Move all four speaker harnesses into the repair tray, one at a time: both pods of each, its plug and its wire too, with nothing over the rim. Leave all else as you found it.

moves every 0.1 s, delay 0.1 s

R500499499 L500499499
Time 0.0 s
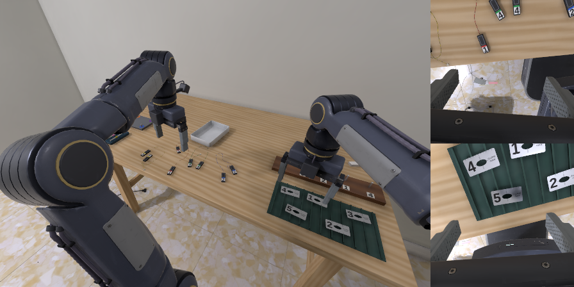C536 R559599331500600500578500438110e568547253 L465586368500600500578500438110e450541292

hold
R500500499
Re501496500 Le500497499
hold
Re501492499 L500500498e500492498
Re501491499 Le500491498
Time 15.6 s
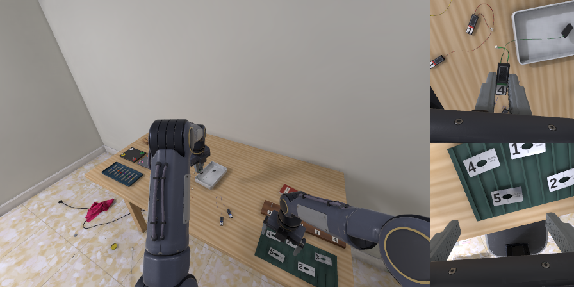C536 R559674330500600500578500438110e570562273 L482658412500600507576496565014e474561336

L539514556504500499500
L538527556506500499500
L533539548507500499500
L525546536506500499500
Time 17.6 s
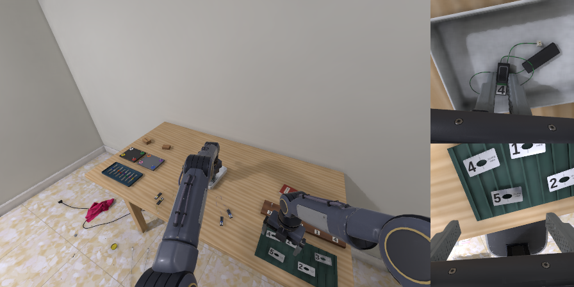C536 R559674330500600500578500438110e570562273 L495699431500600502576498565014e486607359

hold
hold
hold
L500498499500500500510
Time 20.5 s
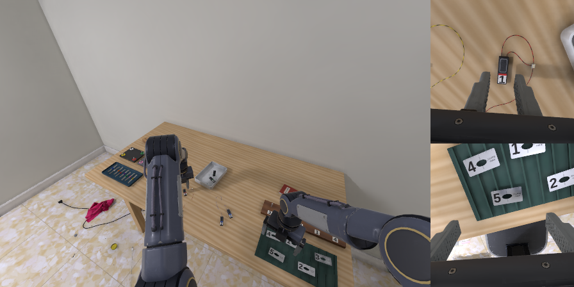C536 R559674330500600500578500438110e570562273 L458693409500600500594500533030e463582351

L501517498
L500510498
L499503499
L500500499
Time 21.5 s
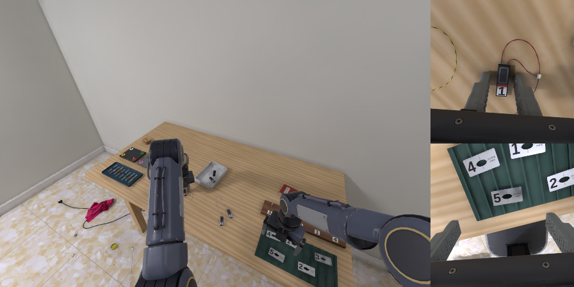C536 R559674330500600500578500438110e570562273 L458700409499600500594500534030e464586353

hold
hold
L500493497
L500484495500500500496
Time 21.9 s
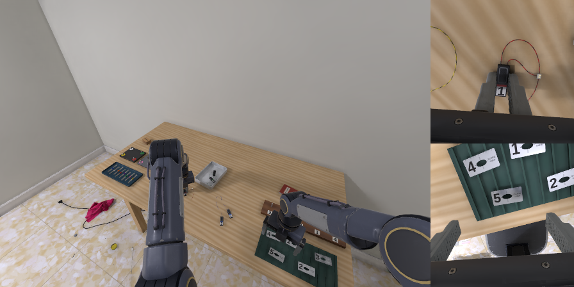C536 R559674330500600500578500438110e570562273 L458700409499600500594500534014e464586353

L500470488500501500500
L500458477500504500500
L499451466500508500500
L497452460499511500500
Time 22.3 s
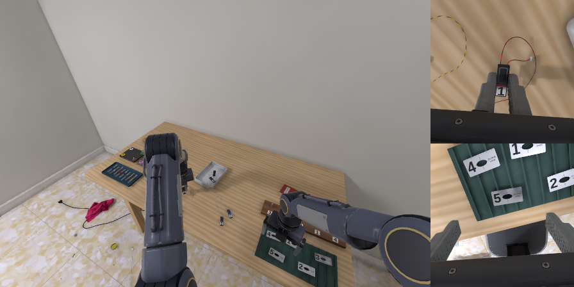C536 R559674330500600500578500438110e570562273 L458690405499600501595500531014e463576347

L496452457499515500500
L496454456499518500500
L497454456499520500500
L496454456499521500500
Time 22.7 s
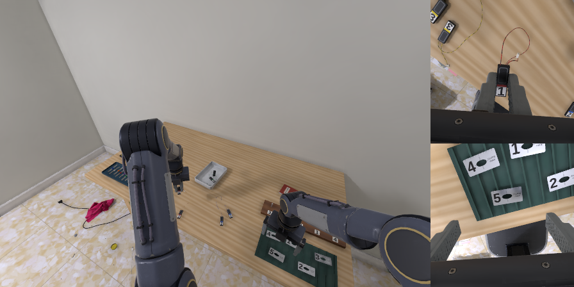C536 R559674330500600500578500438110e570562273 L456671389500600501599500512014e459558331

L496454459499520500500
L497453462499519500500
L498460472499515500500
L498470484500510500500
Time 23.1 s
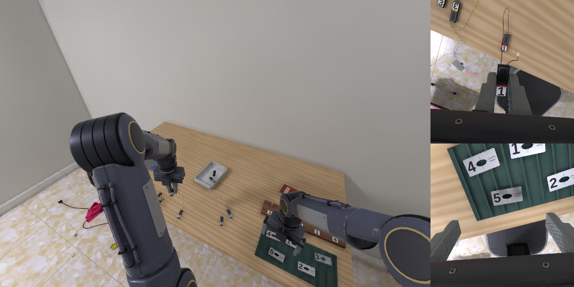C536 R559674330500600500578500438110e570562273 L455652372500600500599500484014e454545310

L498482493500506500500
L500492497
hold
hold
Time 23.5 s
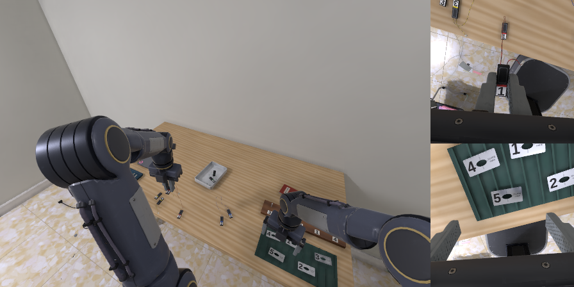C536 R559674330500600500578500438110e570562273 L454644368500600500597500474014e453543302

hold
hold
hold
hold
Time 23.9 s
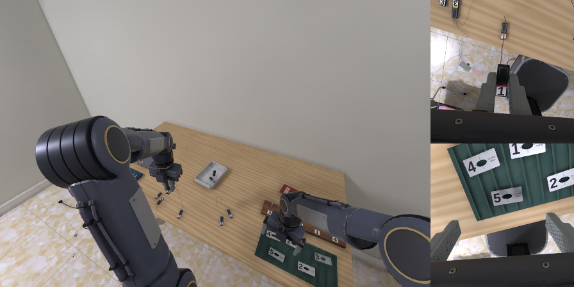C536 R559674330500600500578500438110e570562273 L454644368500600500597500474014e453542302

hold
hold
hold
hold
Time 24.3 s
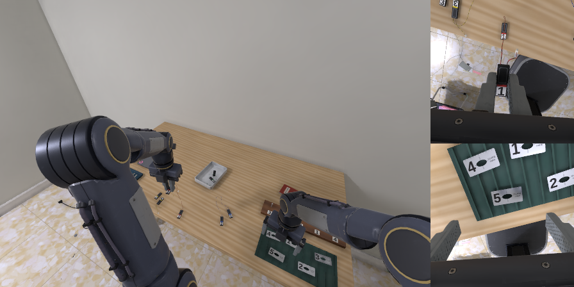C536 R559674330500600500578500438110e570562273 L454644368500600500597500474014e453542302

hold
hold
hold
hold
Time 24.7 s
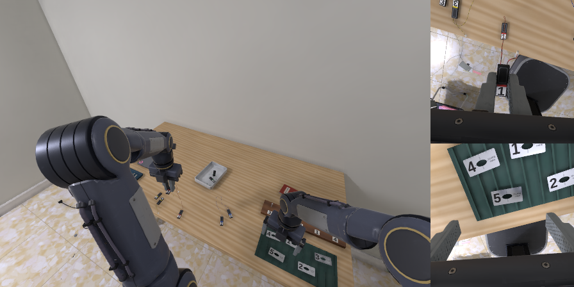C536 R559674330500600500578500438110e570562273 L454644368500600500597500474014e453542302

L500487499500501500500
L500473499500502500500
L502459503500503500500
L506453508500504500500
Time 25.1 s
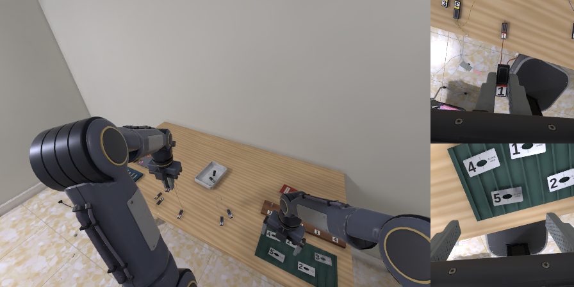C536 R559674330500600500578500438110e570562273 L454639368500600500596500473014e452542299

L509454514500505500500
L511458519501506500500
L515466525503508500500
L519475531504509501500
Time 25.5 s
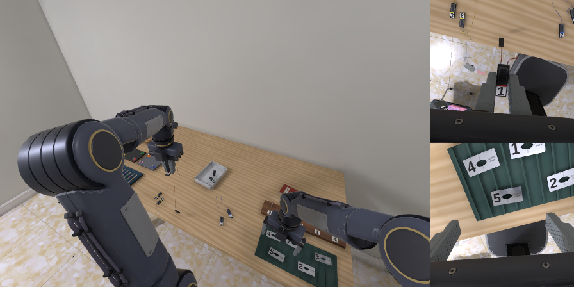C536 R559674330500600500578500438110e570562273 L457621374500600501594500467014e452541298

L524484539506509501500
L528490546507509501500
L531494551508510500500
L534496555509510500500e515515541
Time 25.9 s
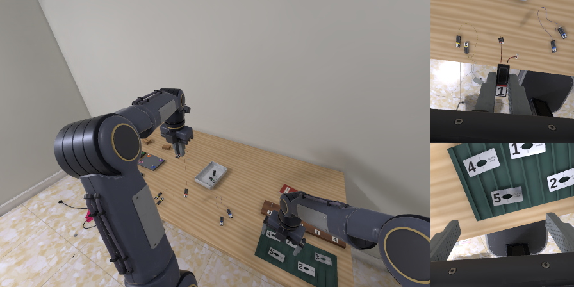C536 R559674330500600500578500438110e570562273 L467613390499600508589504455014e456544308

L536498559509510500500e517519544
L536500560509510500500
L537501560510511500500
L535502556510510500500
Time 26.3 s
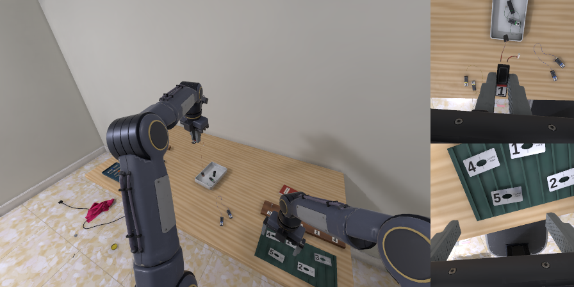C536 R559674330500600500578500438110e570563273 L481614414501598519582510443014e463553326

L531503551510509500500
L528505546510508500500
L522508537509508500500
L518511530508507500500
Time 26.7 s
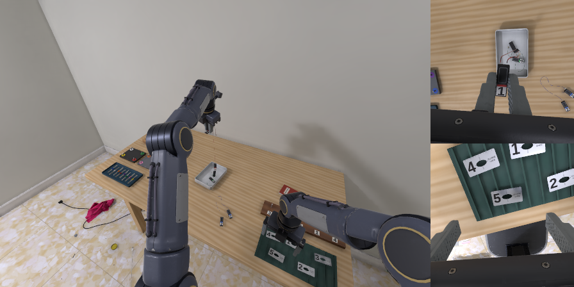C536 R559674330500600500578500438110e570563273 L494615436504595531574518435014e473566341

L512516521506506500500
L508522513504504501500
L504526507502503501500
L501525502500502501500
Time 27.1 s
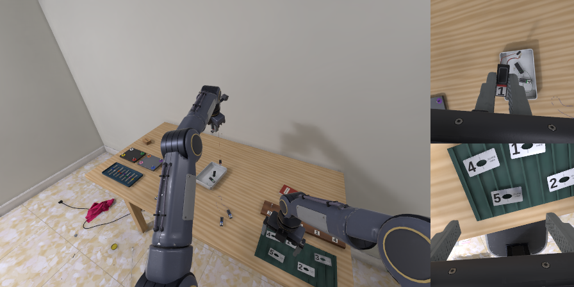C536 R559674330500600500578500438110e570563273 L500622446507592538568523430014e477574347

L496521493498501501500
L490516482496500501500
L479510467495500502500
L471508455495500502500
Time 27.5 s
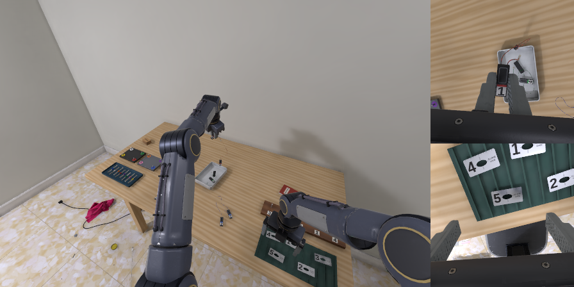C536 R559674330500600500578500438110e570562273 L498632444506593535566523429014e475574346

L467509450494500502500
L467513449493500502500
L470518452493500502500
L471522454493500502500
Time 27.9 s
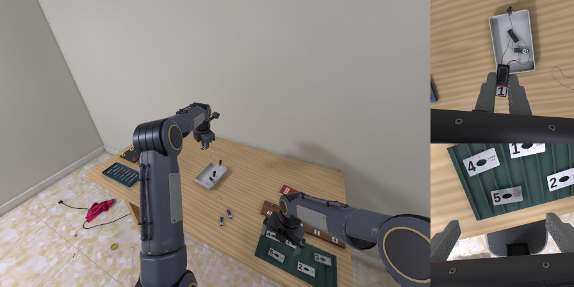C536 R559674330500600500578500438110e570563273 L486636426504596528566519427014e465560335

L473524458493500502500
L474525460494500502500
L477526464494500501500
L480526468494500501500
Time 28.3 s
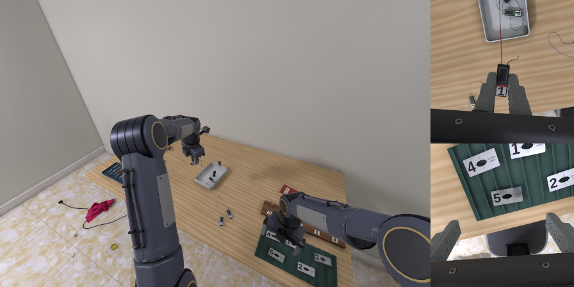C536 R559674330500600500578500438110e570563273 L475646409501598520565514425014e459555328

L485522475493500501500
L489516482494500500500
L497511497494500500500
L505509512494500500500
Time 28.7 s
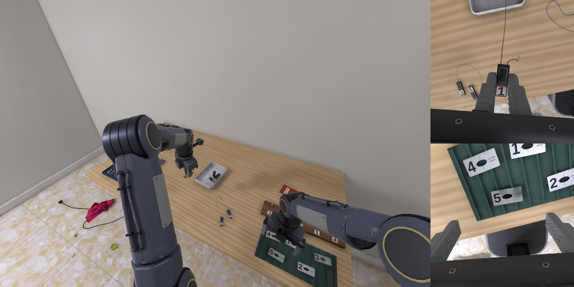C536 R559674330500600500578500438110e570563273 L468656399500599511565508425014e457555327

L516506529495500500500
L523504540
L530503550
L534504554503500500500
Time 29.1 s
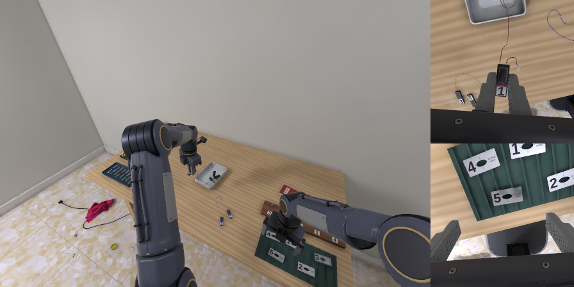C536 R559674330500600500578500438110e570563273 L473659409500600504565503424014e461564338

L537515556506500499500
L537526556507500499500
L532539549507500499500
L523546537506500499500
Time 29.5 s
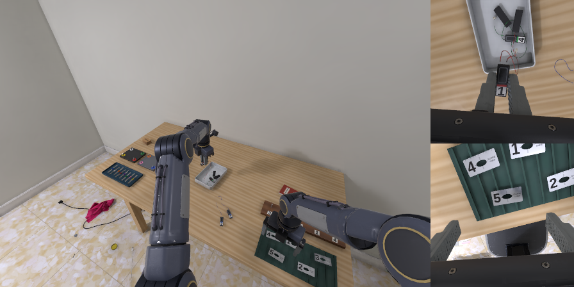C536 R559674330500600500578500438110e570563273 L487665432501600509565506424014e472584353

L504547514503500499500
L487546493500500500500
L476540479497500501500
L475533476495500501500
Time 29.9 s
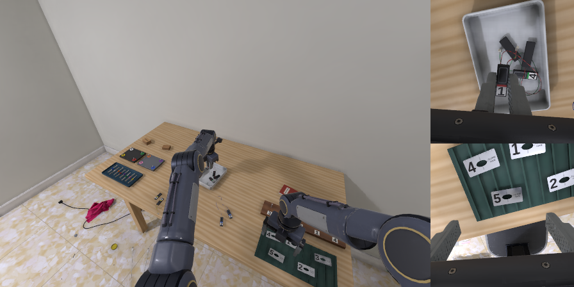C536 R559674330500600500578500438110e570562273 L490685439502599512565508425014e476602358

L481527481493500501500
L488521487493500501500
L494514492495500501500
L496509494497500500500
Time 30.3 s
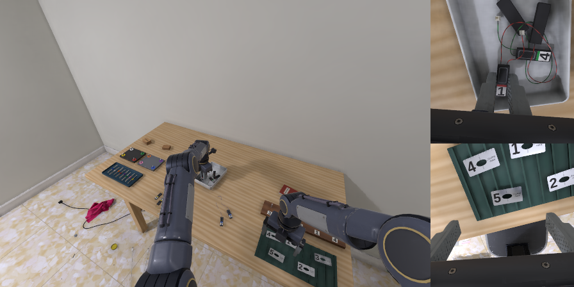C536 R559674330500600500578500438110e570563273 L483697433501600503565502424014e472606359

hold
L499501498
hold
hold
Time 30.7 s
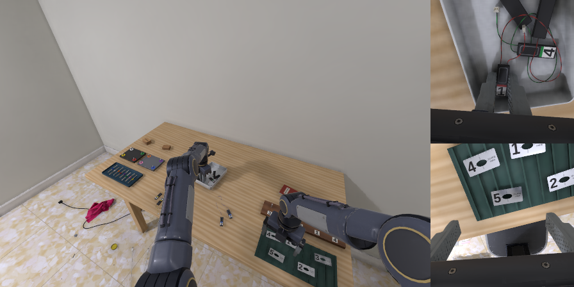C536 R559674330500600500578500438110e570563273 L482700431501600500565500424014e472609360

hold
hold
hold
hold
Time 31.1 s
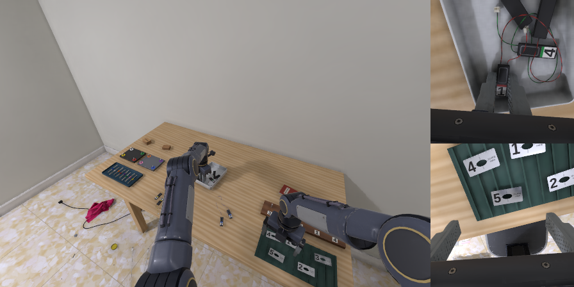C536 R559674330500600500578500438110e570563273 L482700431501600500565500424014e472609360

hold
hold
hold
L500498498500500500510
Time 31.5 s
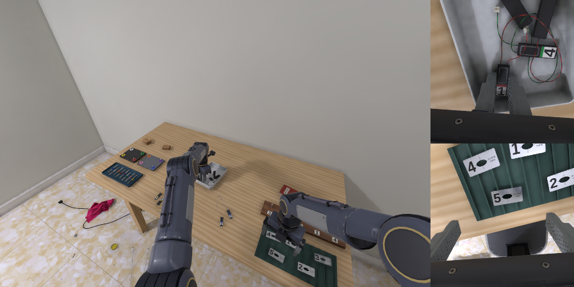C536 R559674330500600500578500438110e570563273 L482700431501600500565500424014e472609360

hold
hold
hold
hold
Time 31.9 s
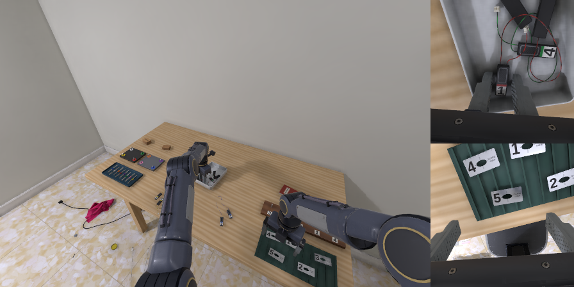C536 R559674330500600500578500438110e570563273 L482700431501600500565500424024e472608360

hold
hold
hold
hold
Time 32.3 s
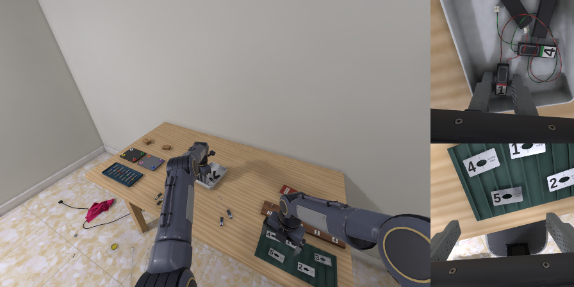C536 R559674330500600500578500438110e570563273 L482700431501600500565500424024e472609360

L500488498
L498476497
L490461492500498500500
L479456485500497500500
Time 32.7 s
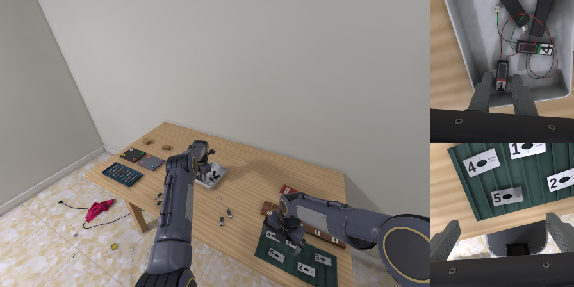C536 R559674330500600500578500438110e570563273 L481695431501600500565500424024e471605359

L465460476501495500500
L456475469501492500500
L450487465501489499500
L448494464501488499500
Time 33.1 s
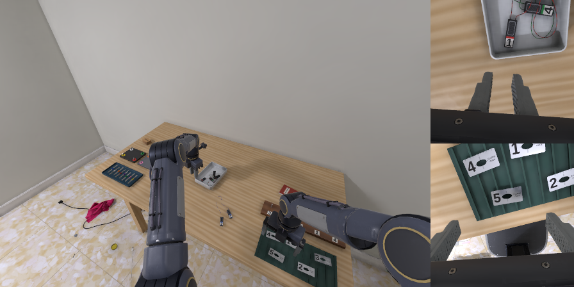C536 R559674330500600500578500438110e570563273 L469681423500600502570501429024e463585353

L448500463501487499500
L449504464501487499500
L448508464501486499500e471489482
L452511466502487499500
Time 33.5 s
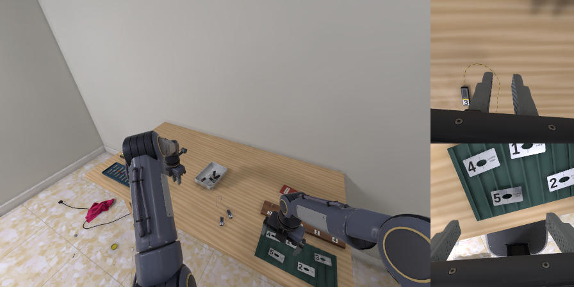C536 R559674330500600500578500438110e570563273 L447681409502600504582501443024e451575344

L458516470502489499500
L468518477501492499500
L481516486500495499500
L491512493500497500500
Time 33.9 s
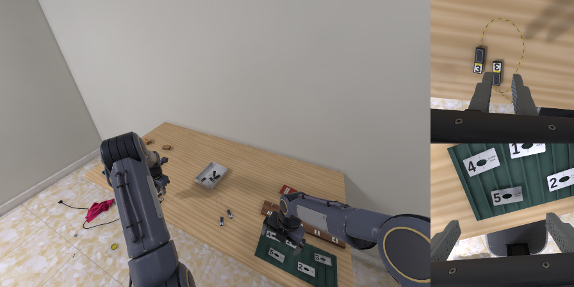C536 R559674330500600500578500438110e570563273 L430687397503600506590500456024e441573339

L498506497
hold
L500499499
hold
hold
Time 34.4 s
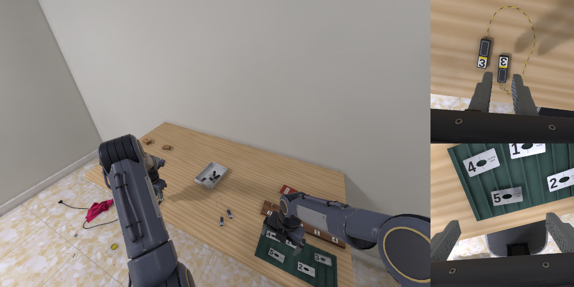C536 R559674330500600500578500438110e570563273 L428691396502600506591500459024e440575339

hold
L500505498
L499512497
L499519497
L499521497
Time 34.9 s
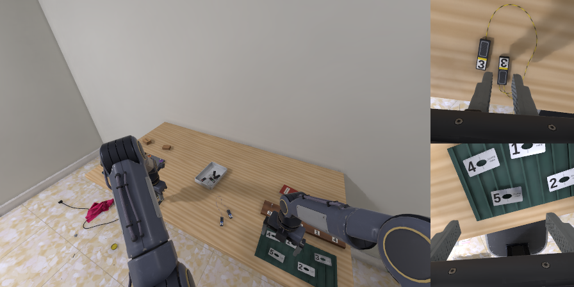C536 R559674330500600500578500438110e570563273 L427694395502600506591500459024e440577340

L500517498
L500510499
L500503499
L500501499
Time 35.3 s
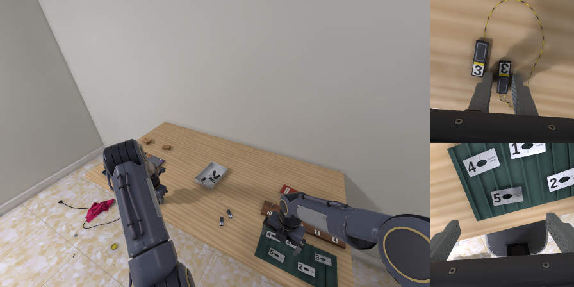C536 R559674330500600500578500438110e570563273 L427701395502600506591500459024e439581342

hold
hold
L501498499500500499487
hold
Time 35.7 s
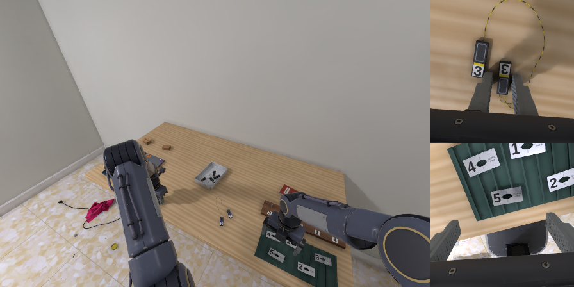C536 R559674330500600500578500438110e570563273 L427701395502600506591500459024e439582343

hold
hold
hold
hold
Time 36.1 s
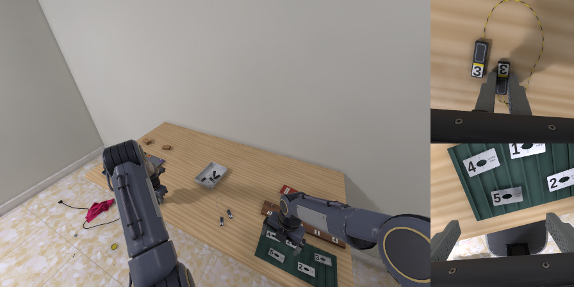C536 R559674330500600500578500438110e570563273 L428701395503600506591499459014e438582343

L500497499
L499489499501500501496
L499477501
L498461505500499500500
L497448509499497499500
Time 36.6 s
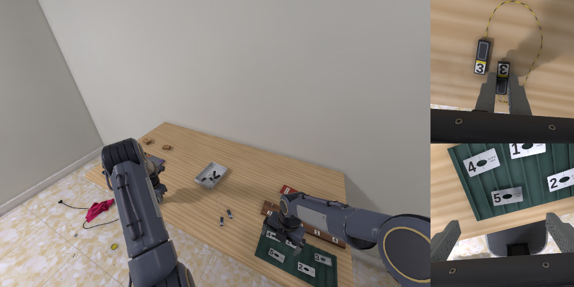C536 R559674330500600500578500438110e570563273 L427697395502600507591501459014e439579341

L496441513500495500500
L495440515500493500500
L495441516500492500500
L494442515500492500500
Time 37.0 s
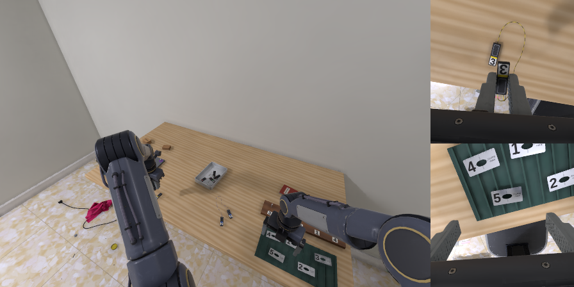C536 R559674330500600500578500438110e570563273 L426674401502600507594500465014e442569336

L495442514500492500500
L496448510499493500500
L497458507500494500500
L498473503500496500500
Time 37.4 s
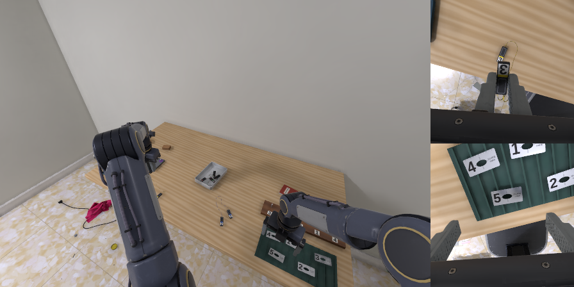C536 R559674330500600500578500438110e570563273 L423651407502600506597500475014e444565333

L499487500
hold
hold
hold
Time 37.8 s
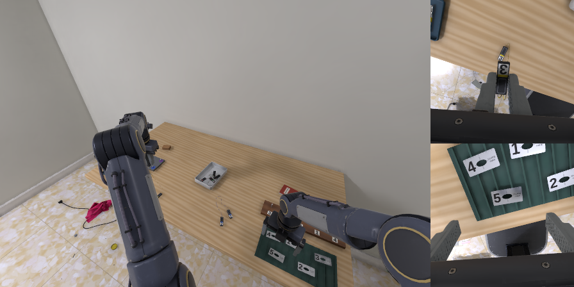C536 R559674330500600500578500438110e570563273 L423645408501600506598500479014e445564332

hold
hold
hold
hold
